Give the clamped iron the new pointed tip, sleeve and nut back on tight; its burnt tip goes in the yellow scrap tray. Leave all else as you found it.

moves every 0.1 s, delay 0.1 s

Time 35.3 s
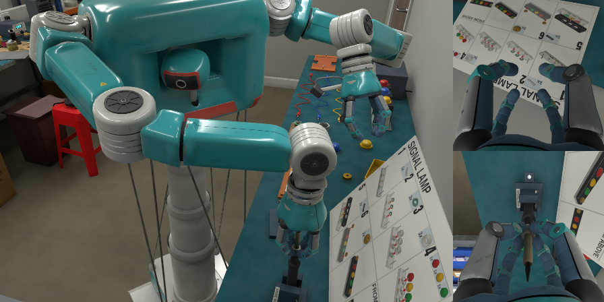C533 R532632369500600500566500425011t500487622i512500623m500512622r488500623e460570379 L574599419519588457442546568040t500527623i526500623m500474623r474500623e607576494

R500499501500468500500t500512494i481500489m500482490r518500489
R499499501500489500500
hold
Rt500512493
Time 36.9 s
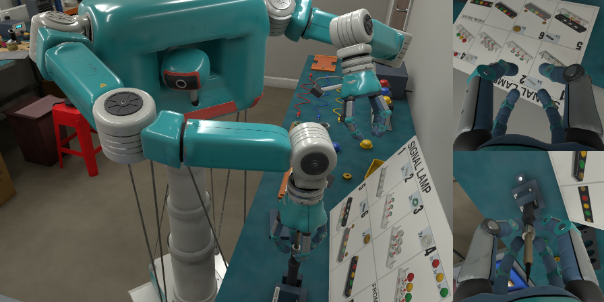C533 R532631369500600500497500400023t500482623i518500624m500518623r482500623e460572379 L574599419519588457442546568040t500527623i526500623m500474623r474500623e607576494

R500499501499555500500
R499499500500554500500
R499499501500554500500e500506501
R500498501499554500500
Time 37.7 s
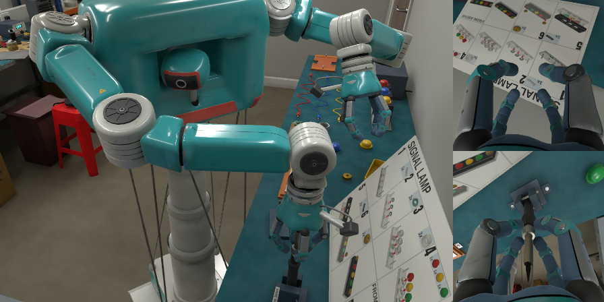C533 R532631369500600500400500509023t500481623i519500624m500518623r482500623e460574380 L574599419519588457442546568040t500527623i526500623m500474623r474500623e607576494

R500499501499555500500e500507502
R500498501499555500500
R500498501500554500500
R499498500500554500500
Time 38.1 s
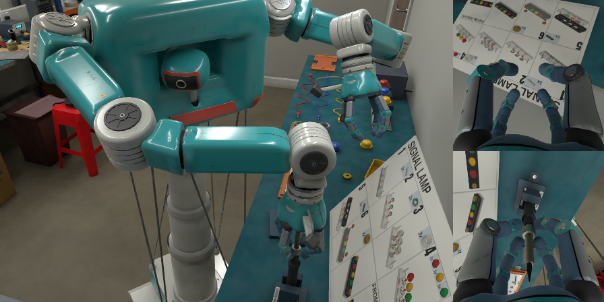C533 R532631369500600500439500579023t500481623i519500624m500518623r482500623e460576381 L574599419519588457442546568040t500527623i526500623m500474623r474500623e607576494

R499499500500555501500
R499499501500555501500
R500498501499554500500e501508504
R500498501499554500500
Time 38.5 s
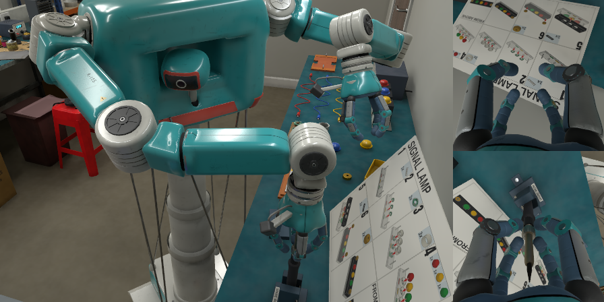C533 R532631369500600500517500599023t500481623i519500624m500518623r482500623e460578381 L574599419519588457442546568040t500527623i526500623m500474623r474500623e607576494

R500499501500551500500
R499499500500532500500
hold
hold
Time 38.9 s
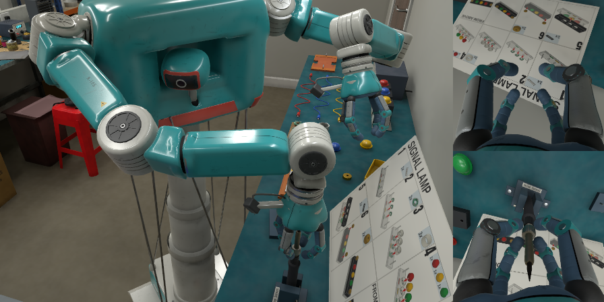C533 R532632369500600500568500573023t500481623i519500624m500518623r482500623e461581383 L574599419519588457442546568040t500527623i526500623m500474623r474500623e607576494

R500498501
Rt500504500i495500499m500496500r504500500
Rt500505500i494500499m500495500r505500500
Rt500505500i494500500m500495500r505500500
R499499501500499500500t500505500i499500500m500495500r505500500
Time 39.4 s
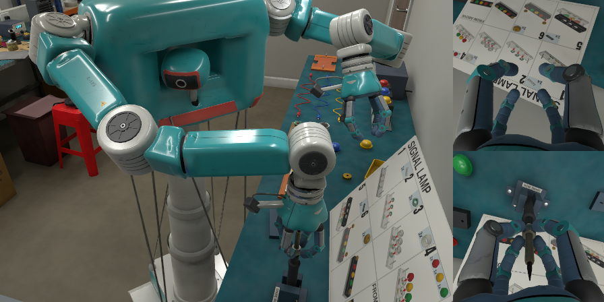C533 R532631369500600500568500573017t500485623i515500623m500515623r485500623e461581383 L574599419519588457442546568040t500527623i526500623m500474623r474500623e607576494

R500499501500498500500t500500499m500495500r505500500
R500499501500494500500t500503499i494500498m500495498r504500498
R500499501500487500500t500509495i485500493m500488493r512500493
R499499501500472500500t500513493i481500490m500484490r516500490
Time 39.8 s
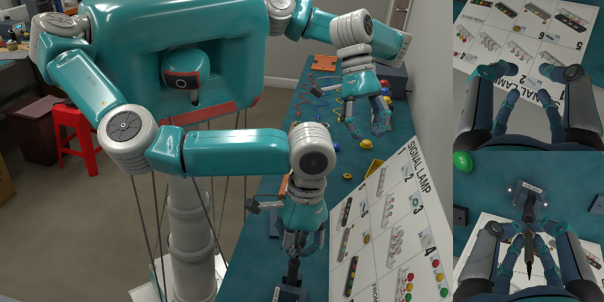C533 R532631369500600500563500578014t500486623i515500624m500513624r487500624e461580383 L574599419519588457442546568040t500527623i526500623m500474623r474500623e607576494

R499498501500456500500
R499498501500449500500
R499498501500448500500
R499498501500447499500
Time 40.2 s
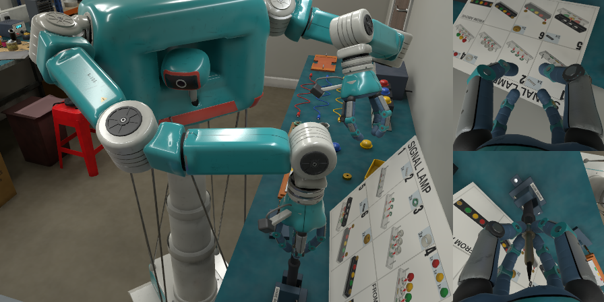C533 R532632369500600500503500600012t500487623i513500623m500512623r488500623e461578382 L574599419519588457442546568040t500527623i526500623m500474623r474500623e607576494

R499498500500447499500
R499498500500447500500t500511494e500498499
R500498500500447500500
R500498501500448500500
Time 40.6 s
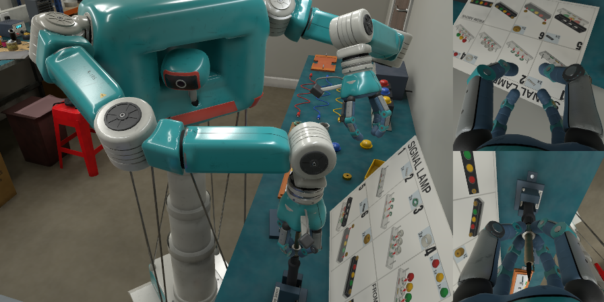C533 R532632369500600500431500572012t500487623i513500623m500513623r488500623e460576381 L574599419519588457442546568040t500527623i526500623m500474623r474500623e607576494

R499498501500448499500i483499491
R500498500501447499500i483499491
R500498500500447500500
R500498501500448500500t500512494i483499490m500484490r516499490
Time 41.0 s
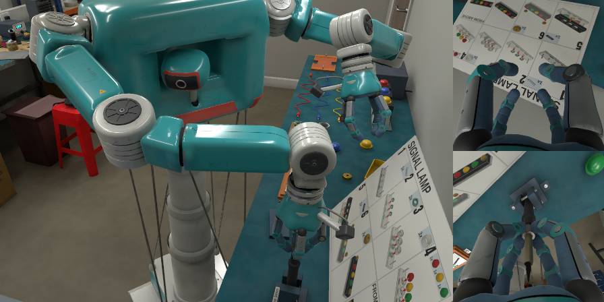C533 R532631369500600500400500501012t500487623i513500623m500513623r488500623e460575380 L574599419519588457442546568040t500527623i526500623m500474623r474500623e607576494

R500498501500447500500t500513493i481499489m500481489r519499489
R500498501500447499500t500511494i484499491m500485491r515499491
R500498501501448499500i483499491m500484491r516499491
R500498501501448500500i484499491r515499491e501500501
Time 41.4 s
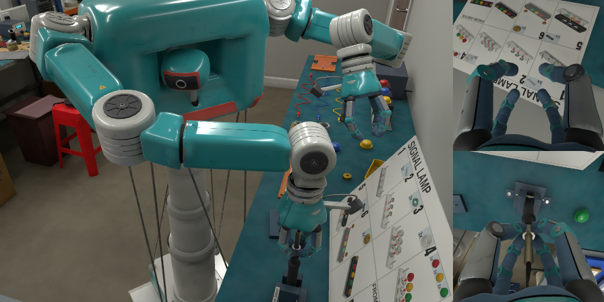C533 R532631369500600500436500423012t500487623i513500623m500513623r488500623e460572379 L574599419519588457442546568040t500527623i526500623m500474623r474500623e607576494

R500498501500447500500i484499491r515499491
R500498501500447500500t500512494i482499490m500482490r518499490
R500498501500447500500t500514492i480499488m500480488r520499488
R500498501500447500500t500511494i484499491m500485491r516499491
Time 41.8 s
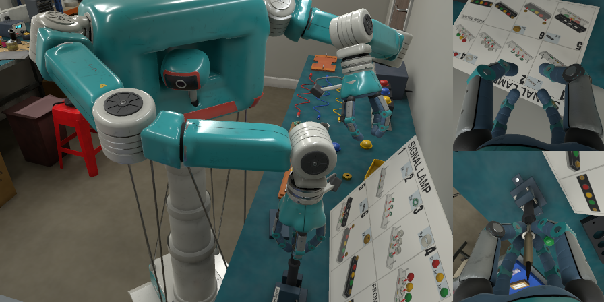C533 R532631369500600500500500400012t500487623i513500623m500513623r488500623e460572379 L574599419519588457442546568040t500527623i526500623m500474623r474500623e607576494

R500498501501451499500i483499491m500484491r517499491
R500499501501470500500t500513493i481499489m500482489r518499489
R500499501500489500500t500514492i479499487m500480487r521499487
Rt500511494i484499491m500485491r515499491
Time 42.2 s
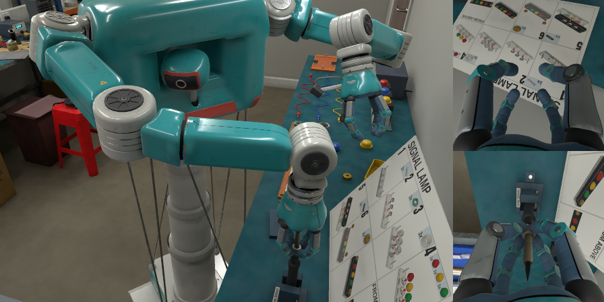C533 R532631369500600500554500416011t500487623i513500623m500512622r488500623e461570379 L574599419519588457442546568040t500527623i526500623m500474623r474500623e607576494

Ri483499491m500484491r516499491
Rt500509495i486499493m500487493r513499493
Rt500503499i495500498m500495498r505500498
R500498501500499500500t500499500i501500500m500501500r499500500
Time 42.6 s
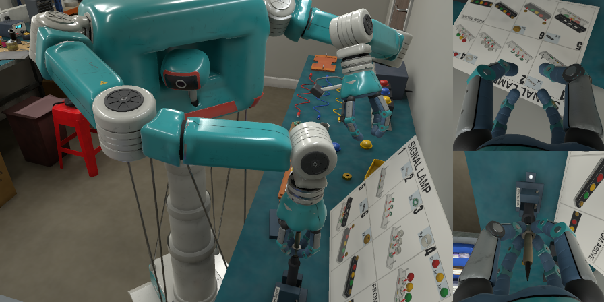C533 R532631369500600500554500416012t500487623i513500623m500513622r487500623e461570379 L574599419519588457442546568040t500527623i526500623m500474623r474500623e607576494

Rt500498500i502500500m500502500r498500500
R499499501500499500500t500497499i503500499m500503499r497500499
R499499501500498500500t500496499i504500499m500504499r497500499
R499498501t500496500i505500500m500505500r495500500
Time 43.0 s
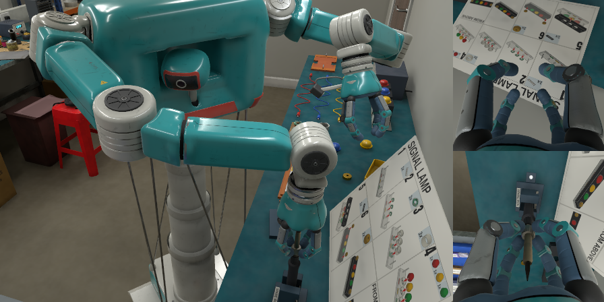C533 R532631369500600500556500417018t500484623i515500623m500515622r484500623e461570379 L574599419519588457442546568040t500527623i526500623m500474623r474500623e607576494

R499492501500498500500
R500486500500498500500
R500484500500498500500
R499487501500498500500t500499500
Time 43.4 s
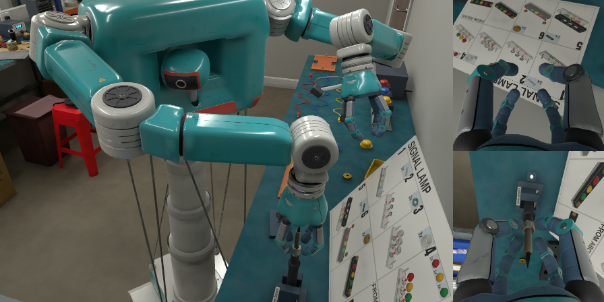C533 R532628369500600500558500419025t500481623i520500623m500519623r480500623e460569379 L574599419519588457442546568040t500527623i526500623m500474623r474500623e607576494

R499492501
R499496501
hold
hold
Rt500503500i496500500m500497500r504500500
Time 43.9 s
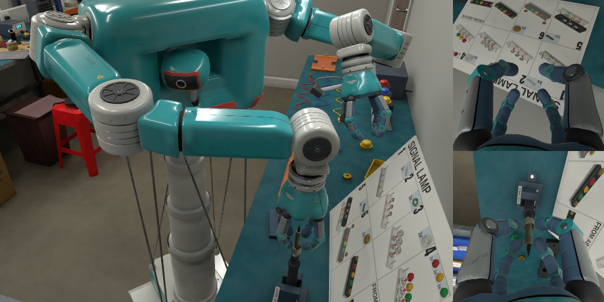C533 R532625369500600500560500420026t500480623i520500623m500520623r480500623e460567378 L574599419519588457442546568040t500527623i526500623m500474623r474500623e607576494

Rt500504500i495500500m500496500
R500499500500499500500t500504500i495500500r505500500
Rt500504500i495500500m500496500r505500500
Rt500504500i495500500m500496500r505500500
Rt500504500i495500500m500496500r505500500
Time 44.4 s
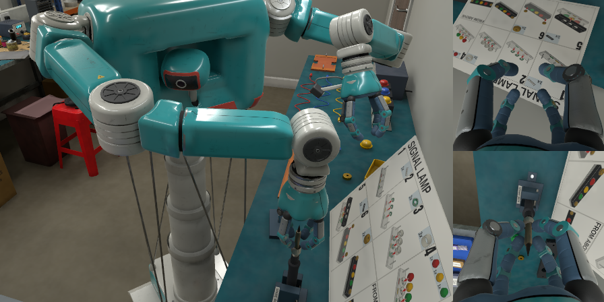C533 R532625369500600500560500420018t500484623i515500623m500516623r485500623e460567378 L574599419519588457442546568040t500527623i526500623m500474623r474500623e607576494

R499498501499499500500t500504500i494500500m500496500r505500500
Rt500504500i494500500m500496500r505500500
Rt500504500i494500499m500496500r505500499
R500498501500499500500t500504500i499500499m500495500r501500499
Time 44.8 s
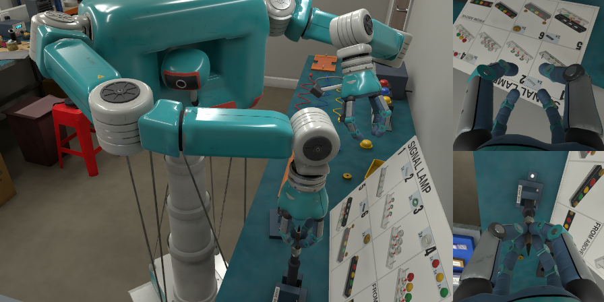C533 R532625369500600500561500421009t500489623i510500624m500512623r489500624e460567378 L574599419519588457442546568040t500527623i526500623m500474623r474500623e607576494

R500497501500497500500t500501499i496500498m500499499r503500498
R499495501500494500500t500504498i491500496m500494497r509500496
R499493501500490500500t500505496i489500494m500492495r510500495
R499492500500488500500t500505497i490500495m500493496
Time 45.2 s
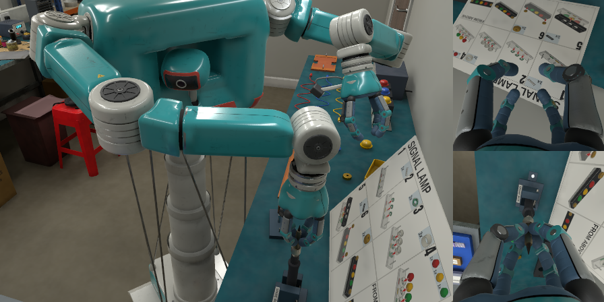C533 R532624369500600500566500425006t500491623i509500624m500510623r490500624e460566378 L574599419519588457442546568040t500527623i526500623m500474623r474500623e607576494

R500492501500487500500
R500492501500486500500r509500496
R499492501500486500500
R499493501500488500500
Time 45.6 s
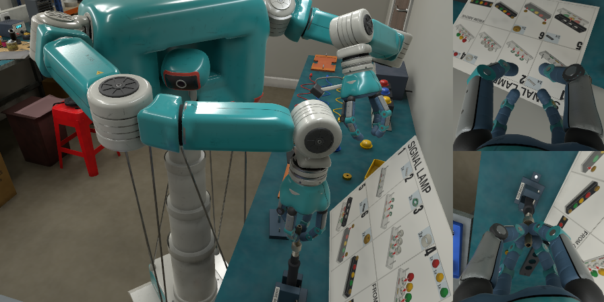C533 R532621369500600500580500440005t500491623i508500624m500509623r490500624e460564378 L574599419519588457442546568040t500527623i526500623m500474623r474500623e607576494

R500494501500491500500
R500495500500493500500
hold
hold
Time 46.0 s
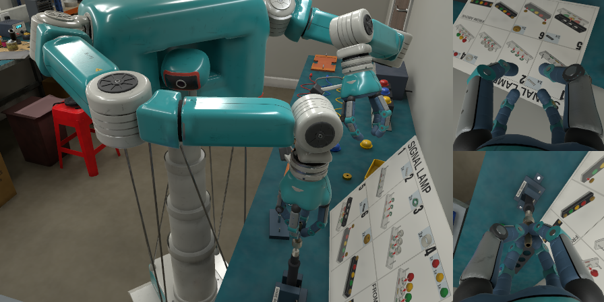C533 R532620369500600500587500450005t500491623i508500624m500509623r490500624e460563378 L574599419519588457442546568040t500527623i526500623m500474623r474500623e607576494

hold
R499488501 Lt500494499i492500500m500508500r508500500
R499477501 Li490500500m500510500r510500500
R499470501 Lt500495500i495500500m500505500r505500500
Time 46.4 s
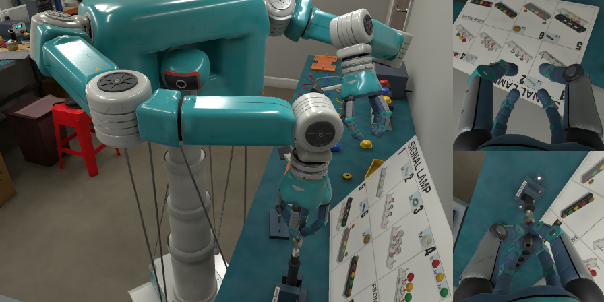C533 R532618369500600500587500451005t500491623i508500624m500509623r490500624e460562377 L574599419519588457442546568038t500526623i525500623m500475623r475500623e607576494

R498467500e499488499 L498499499t500496500i495500500m500505500r505500500
R493464495498500499500e491485494 L491500491502500501500t500496500
R485467488496500497500e482484487 L483501481505500502500t500498499i495500498m500505498r505500498e494493470
R473478476493500495500e466491480 L474502471508501503500t500491496i486500493m500514493r514500493e488487456
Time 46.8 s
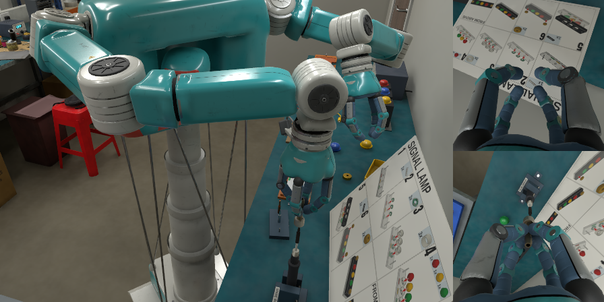C533 R530602367501600497587498451005t500491623i508500624m500509623r490500624e456554374 L572600417518589459442543569023t500518623i517500623m500483623r483500623e606575487

R464489468490500494500 L469502465509500503500t500499500i497500499m500503499r503500499e482483450
R459496465488500493500 L466505463510500504500t500495498i492500497m500508497r508500497e476488449
R459497465488500493500 L466504462510500504500t500492496i489500494m500511494r511500494e472487451
R459497466489500494500 L466504462510500504500t500502502i507500503m500493503r493500503e469486454
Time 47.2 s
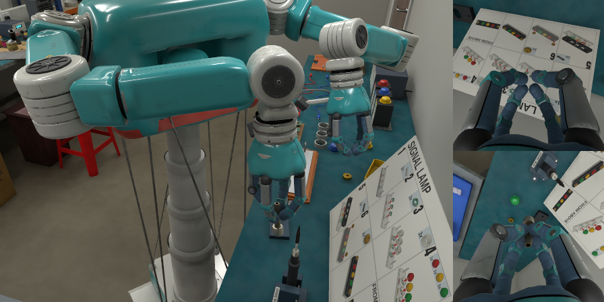C533 R515598353511598482586482453005t500491623i508500624m500509623r490500624e434553364 L559602401513595472440529574009t500513621i509500620m500491620r491500620e596569465

R460496466489500493500 L466504461509500505500m500491504e464488456
R460497465488500493500 L466505461509500505500e459494459
R460497465488500493500 L466504462509500504500e454496462
R462497467489500494500 L468504464509500504500
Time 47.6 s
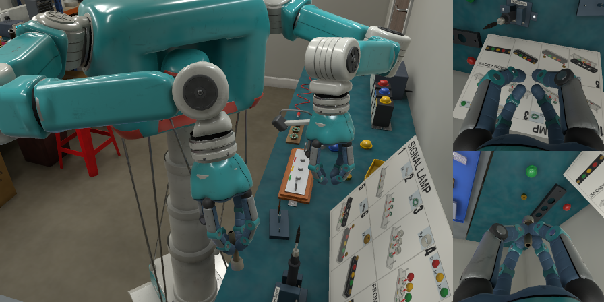C533 R497597336521592465583465457005t500491623i508500624m500509623r490500624e412554362 L544605383506599487438514577018t500516623i516500623m500485623r484500623e578565447

R465496470490500494500 L472504466508500504500
R473497477492500495500 L479503474506500503500
R481498485494500497500 L485501483504500502500
R490498493 L493499492502500501500
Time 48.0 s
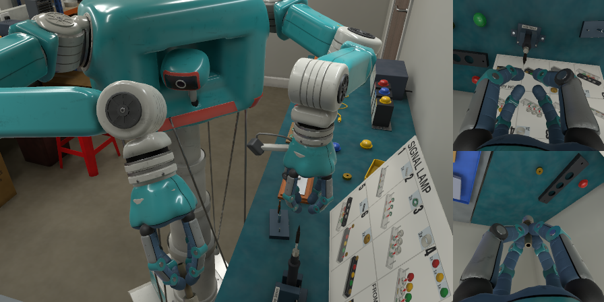C533 R485596325528585454580454463005t500491623i508500624m500509623r490500624e399554363 L533607371501600498438502579020t500516623i517500623m500484623r483500623e562562438

L498499498
hold
Rt500504498i491499495r510499495
hold
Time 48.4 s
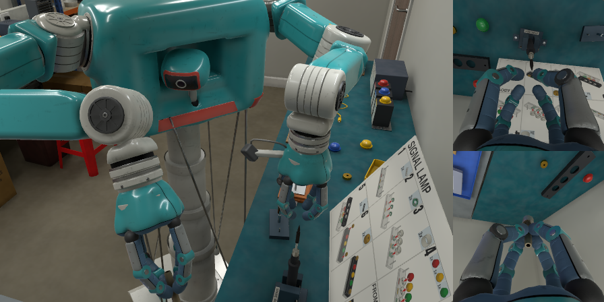C533 R482596323528583452580452464005t500491623i508500624m500509623r490500624e397554363 L531607369500600500438500579020t500516623i517500623m500484623r483500623e558561436

L500498501
R500498501 L501498501
hold
R499498501500500499500 L500498501
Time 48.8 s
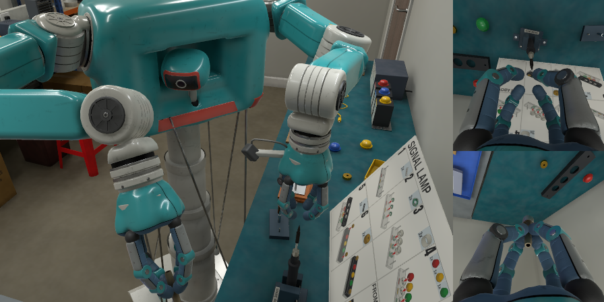C533 R482596323528583452580452464005t500491623i508500624m500509623r490500624e397554363 L532607369500600500438500579020t500516623i517500623m500484623r483500623e558561436

hold
hold
R500499501
L500504502
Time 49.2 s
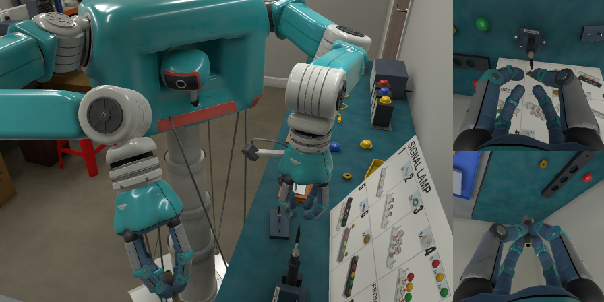C533 R482596323529583452580451464005t500491623i508500624m500509623r490500624e396554363 L532607369500600500438500579020t500516623i517500623m500484623r483500623e558561436

L501514504
L502521505
L501522504
L500520502
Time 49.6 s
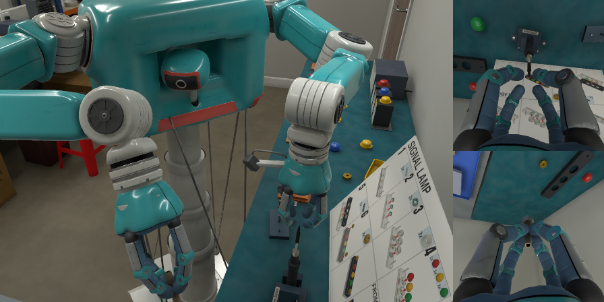C533 R482596323529583452580451464005t500491623i508500624m500509623r490500624e396554363 L532614370500600500438500579020t500516623i517500623m500484623r483500623e559564437

L499517501
L500512501
hold
hold
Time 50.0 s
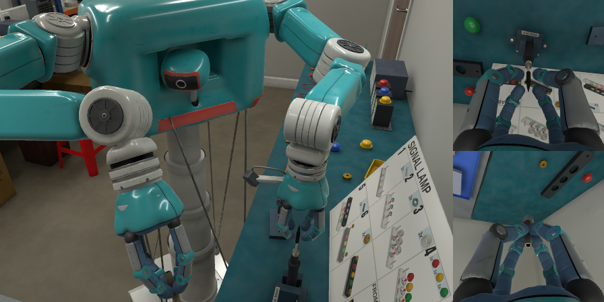C533 R482596323529583452580451464005t500491623i508500624m500509623r490500624e396554363 L532621370500600500438500579020t500516623i517500623m500484623r483500623e559569437

hold
Ri491499496r510499495 L499499500t500495500i495500500m500504500r505500500
Ri491499496m500494497r510499495
Ri491499495r510499494 L500499501t500495500i495500500m500505500r505500500
Ri490499495r510499495 L500499501500499500500t500495500i495500500m500505500r505500500
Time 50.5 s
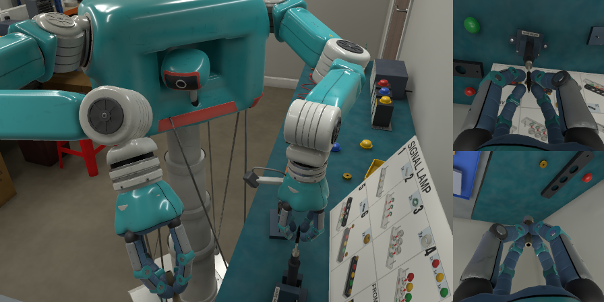C533 R482596323529583452580451464005t500491623i509500624m500509623r491500624e396554363 L532621370500600500438500578013t500512623i513500623m500487623r487500623e559569437

Ri490499495r510499495 Lt500495500i495500500m500505500r505500500
Ri491499495r510499495 L499500501t500495500i495500500m500505500r505500500
Ri491499495r510499495 Lt500496500i494500500m500505500r506500500
Ri490499495r510499495 Lt500500499i494500499m500500499r501500499
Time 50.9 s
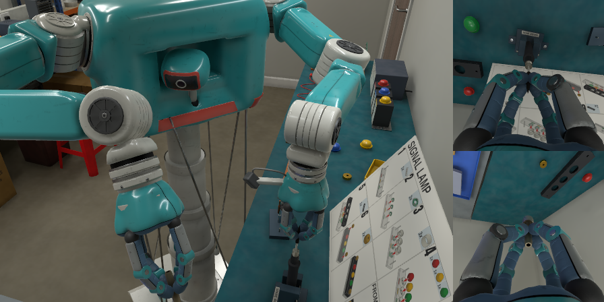C533 R482596323529583452580451464005t500491623i508500624m500509623r491500624e396554363 L532621370500600500437500578004t500508624i509500624m500490624r491500624e559569437

Ri491499495r510499495 L500500500t500496497i495500496m500506496r506500496
Ri491499495r510499495 L500499500t500493496i491500494m500511494r510500494
Ri491499495r510499495 L500491501t500494498i495500496m500507497r508500496
Ri491499495r510499495 L500482501t500495498r507500497
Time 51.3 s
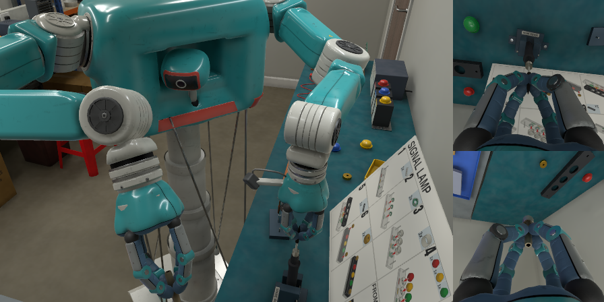C533 R482596323529583452580451464005t500491623i508500624m500509623r491500624e396554363 L532620370500600500437500578002t500507624i507500623m500492623r492500623e559568437

Ri491499496r510499495 L500472501
Ri491499496r510499495 L502466504
Ri491499496r510499495 L510472517499497497500e522495509
Ri490499495r510499495 L519484531497494495500e537503516
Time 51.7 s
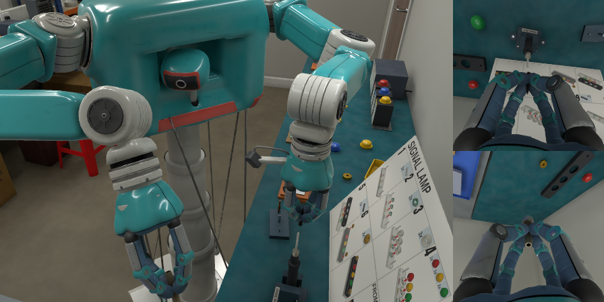C533 R482596322529583452580451464005t500491623i509500624m500509623r491500624e396554363 L534608373502600499436502577003t500507624i508500623m500491623r492500624e564564438

Ri490498495r510499495 L526496540497491494500t500495497i493500497m500508496r507500496e546503525
Ri490498495r510499495 L528503544497490494500r508500496e546500529
Ri490498495r510498495 L528507545497490493500t500494497i492500496m500509495r509500495e542501531
Ri490498495r510498495 L528507545496490493500m500510495e539493532
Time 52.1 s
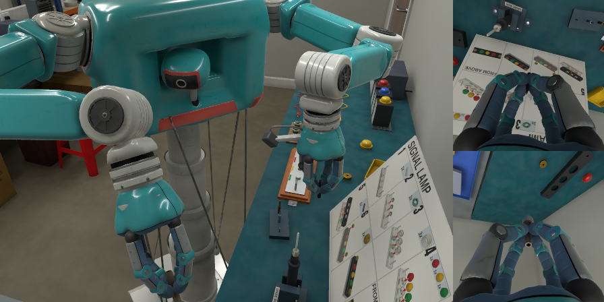C533 R482596323529583452580451464005t500491623i509500624m500509623r491500624e396554363 L546609391512599495426512567002t500507623i508500623m500491623r492500623e583564451

Ri490498495r510498495 L528507545496490494500e536492534
Ri490498495r510498495 L527507545496491494500m500509495
Ri490498495r510498495 L527507545495491494500
Ri490498495r510498495 L528507544495490494500
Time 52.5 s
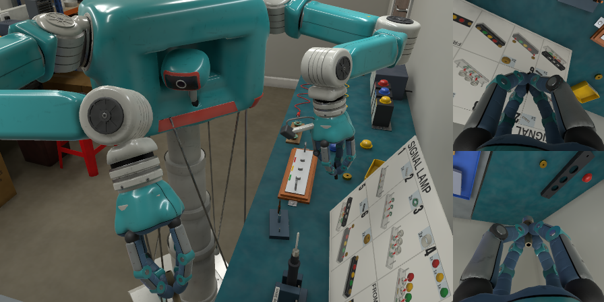C533 R482596323529583452580451464005t500491623i509500624m500509623r491500624e396554363 L559613411523597490419524554002t500507624i508500623m500492623r492500623e598563467

Ri490498495r510498495 L528508544495490495500
Ri490498495m500495498r510498495 L529509543495491495500
Ri490498495r510498495 L529511542495491495500
Ri490498495r510498495 L529513542495491496500
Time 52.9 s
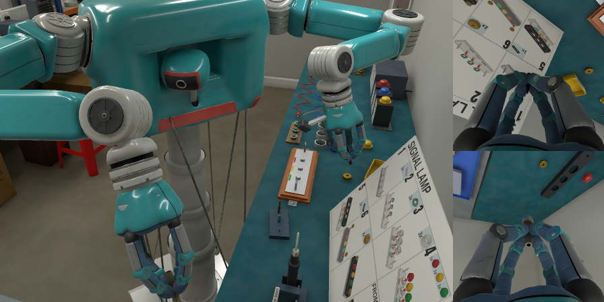C533 R482596323529583452580451464005t500491623i509500624m500510623r491500624e396554363 L572617429532594486415535539002t500507624i508500623m500492623r492500623e607563486

Ri490498495m500494497r510498495 L530515541496491497500
Ri490498495r510498495 L530517540496491498500
Ri490498495r510498495 L530518538496492498500e506501555
Ri490498495r510498495 L530520538496492499500
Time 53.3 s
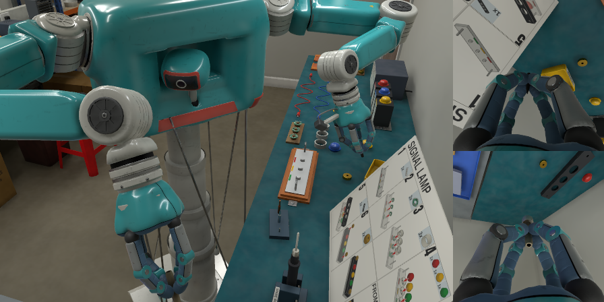C533 R482596323529583452580451464005t500491623i509500624m500510623r491500624e396554363 L584624445537592485412540527002t500507624i508500623m500492623r492500623e611563503

Ri490498495r510498495 L531521537496492499500
Ri490498495r510498495 L531522536496492500500
Ri490498495r510498495 L530522536496493500500
Ri490498495r510498495 L530522536496493500500
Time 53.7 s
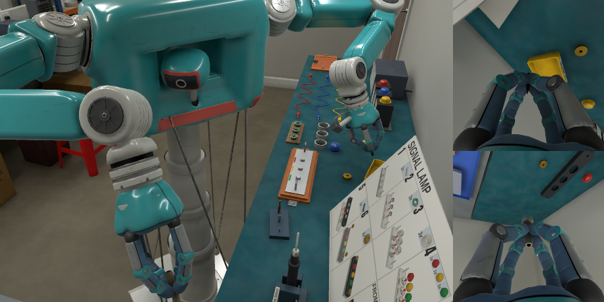C533 R482596323529583452580451464005t500491623i509500624m500510623r491500624e396554363 L597634461539590484410542514002t500507624i508500623m500492623r492500623e610560526

Ri490498495r510498495 L529521534496493500500
Ri490498495r510498495 L527519531496493500500
Ri490498495r510498495 L521515525497495500500
Ri490498495r510498495 L514510517498497500500
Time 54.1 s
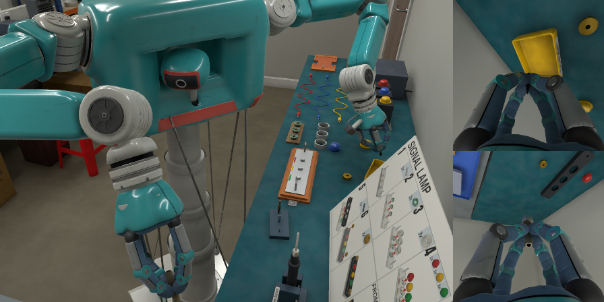C533 R482596323529583452580451464005t500491623i509500624m500510623r491500624e396554363 L609643475541589483409542502002t500507624i508500623m500492623r492500623e606553539

Ri490498495r510498495 L507504509499498500500
Ri490498495r510498495
Ri490498495r510498495
Ri490498495r510498495
Ri490498495r510498495
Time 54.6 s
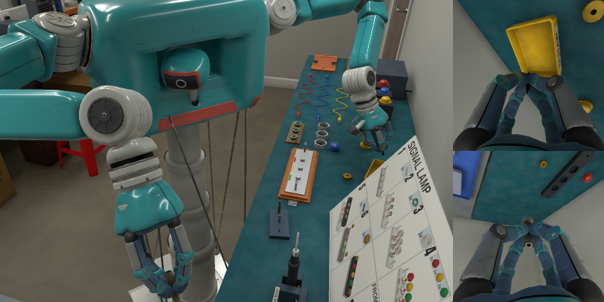C533 R482596323529583452580451464005t500491623i509500624m500510623r491500624e396554363 L612645479542589483409542500002t500507624i508500623m500492623r492500623e605551542

Ri490498495r510498495
Ri490498495r510498495
Ri490498495r510498495 L499499499
Ri490498495r510498495
Ri490498495r509498495 L500499500
Ri490498495r509498495
Ri490498495r509498495
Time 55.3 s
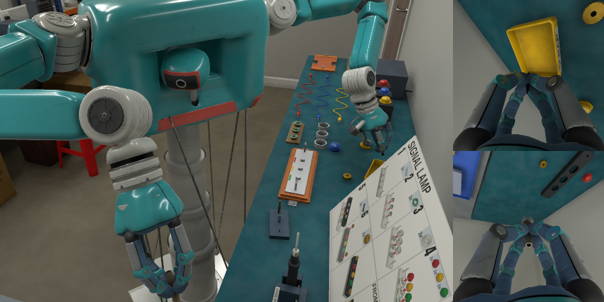C533 R482596323529583452580451464005t500491623i509500624m500510623r491500624e396554363 L612645478542589483409542500002t500507624i508500623m500492623r492500623e605552542

Ri490498495r509498495
Ri490498494r509498495
Ri490498494r509498495
Ri490498494r509498495 L503503500
Ri490498495r510498495 L509511499
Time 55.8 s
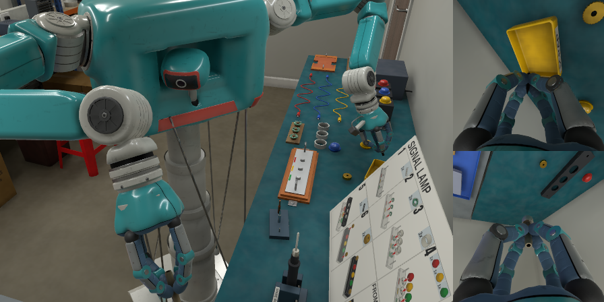C533 R482596323529583452580451464005t500491623i508500624m500510623r490500623e396554363 L612645478542589483409542500002t500507624i508500623m500492623r492500623e605552542

Ri490498495r510498495 L515519497
Ri490498495r510498495 L520527496
Ri490498495r509498495 L520530496
Ri490498495r509498495 L515529497
